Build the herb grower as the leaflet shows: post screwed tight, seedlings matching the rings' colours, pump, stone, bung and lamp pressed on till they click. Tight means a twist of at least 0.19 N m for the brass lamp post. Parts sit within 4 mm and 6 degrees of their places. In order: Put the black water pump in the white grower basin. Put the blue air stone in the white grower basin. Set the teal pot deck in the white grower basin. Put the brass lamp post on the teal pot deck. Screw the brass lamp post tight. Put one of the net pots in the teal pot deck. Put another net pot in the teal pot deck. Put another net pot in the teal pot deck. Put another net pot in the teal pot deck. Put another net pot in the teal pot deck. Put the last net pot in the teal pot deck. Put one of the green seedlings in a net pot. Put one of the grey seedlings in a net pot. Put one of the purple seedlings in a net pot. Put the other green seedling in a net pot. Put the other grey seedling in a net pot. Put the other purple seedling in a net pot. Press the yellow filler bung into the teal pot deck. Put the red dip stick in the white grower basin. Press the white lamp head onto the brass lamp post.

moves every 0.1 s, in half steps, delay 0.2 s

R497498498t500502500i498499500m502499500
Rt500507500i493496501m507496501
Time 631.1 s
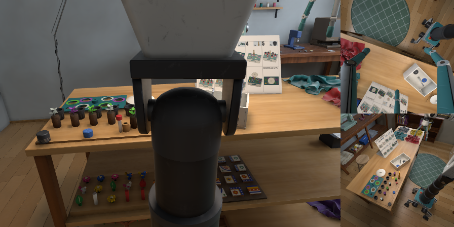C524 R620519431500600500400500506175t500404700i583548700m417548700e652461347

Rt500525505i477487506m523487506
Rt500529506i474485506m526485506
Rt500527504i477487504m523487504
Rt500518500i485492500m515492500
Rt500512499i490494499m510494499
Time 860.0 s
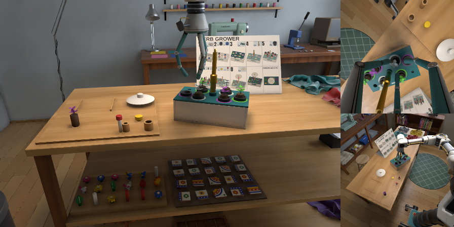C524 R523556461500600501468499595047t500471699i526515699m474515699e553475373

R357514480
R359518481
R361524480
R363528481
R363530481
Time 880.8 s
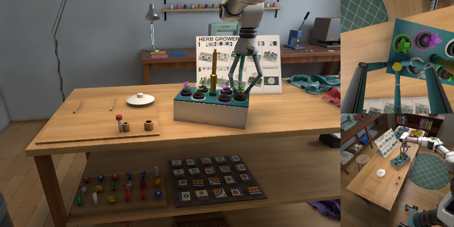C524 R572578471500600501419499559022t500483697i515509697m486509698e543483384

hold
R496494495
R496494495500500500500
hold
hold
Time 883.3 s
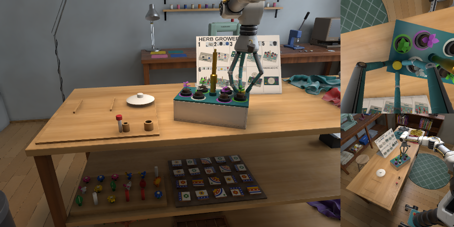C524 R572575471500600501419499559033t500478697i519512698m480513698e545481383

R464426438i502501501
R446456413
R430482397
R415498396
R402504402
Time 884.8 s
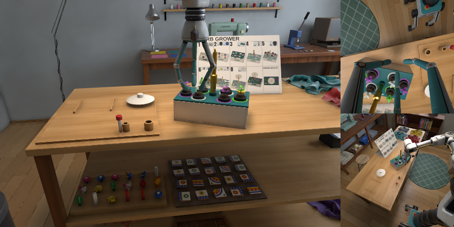C524 R520562439500600501419500559041t500473700i523514700m477514699e560470358

R365506487
R365508487
R365508487
R365508487e447544569
R368514489e442542568
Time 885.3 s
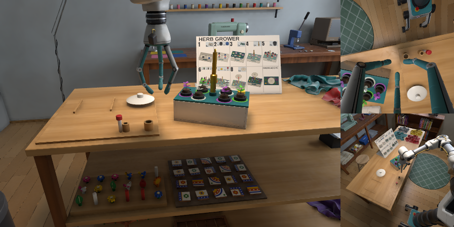C524 R491563437501600501419500558041t500473700i523514700m477514699e553479371

R375524488
R399548490
R424564491
R457564494
R480550495
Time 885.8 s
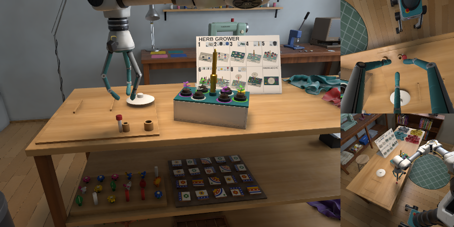C524 R464568435501600500419500558041t500473700i523514700m477514699e540489385

R495528497500500500500
hold
hold
hold
hold
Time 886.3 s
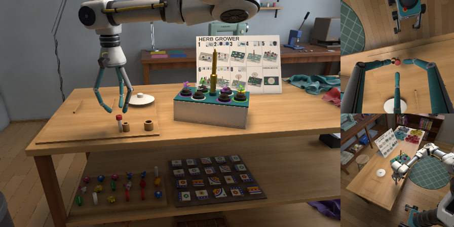C524 R459578434501600500419500558041t500473700i523514700m477514699e536495387

hold
hold
R500498500
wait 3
R496512495
R494526494
R495538493
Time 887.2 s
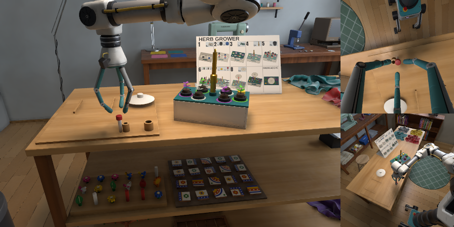C524 R459578435501600500419500558041t500473700i523514700m477514699e536495387

R496534495
R499522497
R498510499
hold
hold
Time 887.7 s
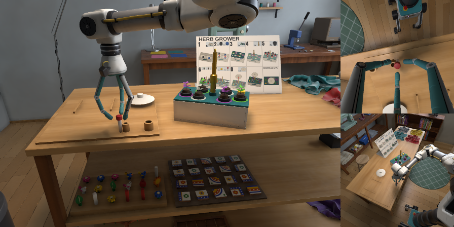C524 R459585434501600500419501558041t500473700i523514700m477514699e535498387

hold
R498500496t500503500i497498500m501499501
Rt500509500i493496500m506496501
R498502496t500512500i489494500m510494500
Rt500502499i497498499m503498499
Rt500506498i492495497m508495497
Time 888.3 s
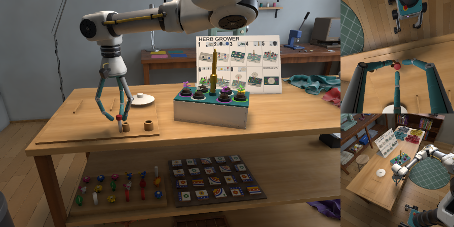C524 R459586434501600500419500558030t500480700i519511700m481511700e535498386

Rt500503500i498499500m503498500
Rt500504499i496498499m505498499
Rt500506498i491495497m509495497
R498498499t500506498
hold
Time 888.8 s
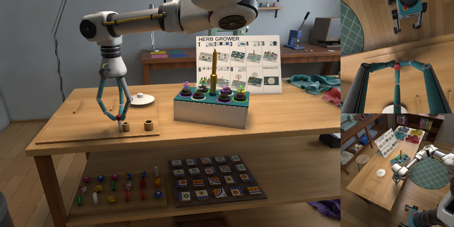C524 R459586434501600500419500558018t500485699i513508699m487508699e535498386

hold
hold
hold
R497494498499502502500
R498478496
R498456499500504500500
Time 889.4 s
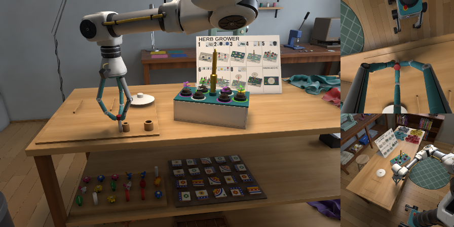C524 R459586434501600500419500558017t500485698i512507698m487508699e535498386

R500424500502506501500
R503402506500510500500
R514402529500514500500e515452511
R524416555500516500500
R539444585500516500500
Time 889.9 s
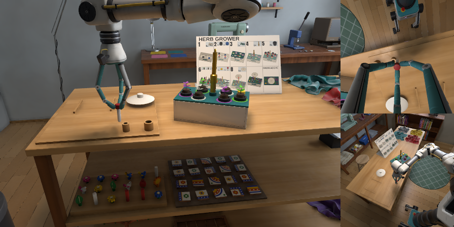C524 R459573435499600500421499562017t500485698i512507698m487508699e537494387

R554466603498516499500
R570480607498516499500
R581484604501518498500
R594484593503518499500
R603484582503516499500
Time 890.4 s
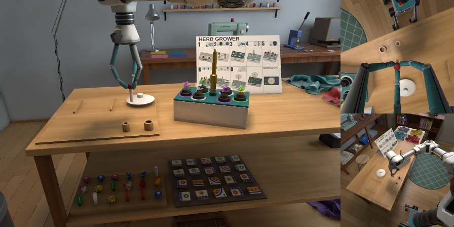C524 R470564454500600499429500571017t500485698i512507698m487508699e536488391

R612482574503516499500
R616482567501516498500
R619482562501516498500e509476501
R620484560501516498500
R620484560501516498500
